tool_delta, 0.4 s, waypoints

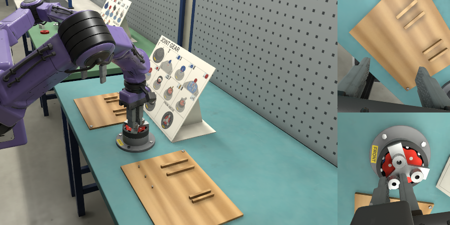R -84 549 916, 0 100 0, 66 0 75, 21. L -268 498 1159, 0 100 0, 92 0 -39, 76. Base. Camera 1490, 3 48 88, 100 -6 0

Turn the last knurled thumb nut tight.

R499501499500500527479 L500500501500501500500 B500500500
